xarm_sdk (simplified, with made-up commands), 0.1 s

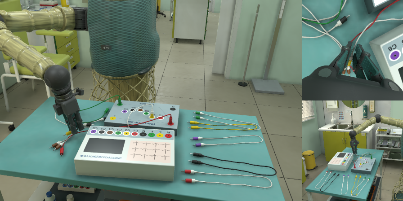R 728 85 56, -14 10 -98, 57 82 0, 12. Camera 1505 591 664, -85 -22 -48, -26 97 2
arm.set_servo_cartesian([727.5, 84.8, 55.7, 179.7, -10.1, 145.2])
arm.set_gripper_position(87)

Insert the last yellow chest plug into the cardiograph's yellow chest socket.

arm.set_servo_cartesian([726.2, 99.8, 99.4, 179.8, -19.0, 141.1])
arm.set_gripper_position(2)
